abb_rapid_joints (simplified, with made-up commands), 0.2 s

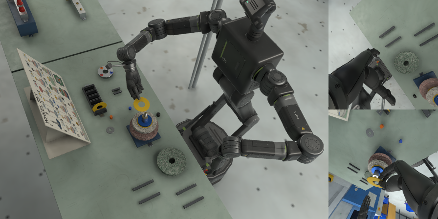R joints 60 37 -53 81 99 -78 123, 525 -83 1066, 0 99 -16, 0 -16 -99, 0, tips 15 40 124, 24 53 125, 6 53 125, -10 42 56, -22 42 51. L joints 88 78 -92 110 97 -77 124, 394 318 1046, 8 -75 -65, 0 -65 76, 96, tips 15 31 111, 21 -125 111, 4 -125 113, -13 -125 109, -30 -120 89. Torso joints 392. Base. Camera 965 696 2294, -35 -45 -82, -87 48 11
T_ROB_R: MoveAbsJ [59.7,36.9,-52.9,81.0,99.4,-77.5,122.9], v10, fine, tool0;
T_ROB_R: g_MoveTo 0.0;
T_ROB_R: Set_thumb [15.4,40.3,124.0];
T_ROB_R: Set_index [24.1,53.2,125.2];
T_ROB_R: Set_middle [6.1,53.4,125.0];
T_ROB_R: Set_ring [-9.9,41.9,56.2];
T_ROB_R: Set_little [-21.8,41.9,50.6];
T_ROB_L: MoveAbsJ [88.2,78.3,-91.7,110.5,96.9,-77.4,124.4], v10, fine, tool0;
T_ROB_L: g_MoveTo 96.0;
T_ROB_L: Set_thumb [14.9,31.0,111.4];
T_ROB_L: Set_index [21.3,-124.6,111.3];
T_ROB_L: Set_middle [4.0,-124.6,112.8];
T_ROB_L: Set_ring [-12.7,-125.2,109.1];
T_ROB_L: Set_little [-29.7,-120.2,88.8];
Set_torso [391.9];
Set_base [0.0,0.0,0.0];

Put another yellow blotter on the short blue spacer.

T_ROB_R: MoveAbsJ [59.2,33.6,-53.6,81.1,98.3,-75.5,124.5], v200, fine, tool0;
T_ROB_R: Set_thumb [16.3,48.5,121.2];
T_ROB_R: Set_index [22.8,49.0,123.5];
T_ROB_R: Set_middle [6.3,49.4,123.2];
T_ROB_R: Set_ring [-10.4,41.3,56.9];
T_ROB_R: Set_little [-21.4,41.9,50.5];
T_ROB_L: Set_thumb [14.8,31.4,111.3];
T_ROB_L: Set_index [21.3,-124.6,111.2];
T_ROB_L: Set_middle [4.1,-124.7,112.7];
T_ROB_L: Set_ring [-12.7,-125.4,109.0];
T_ROB_L: Set_little [-29.7,-120.3,88.7];
Set_base [0.0,0.2,0.0];
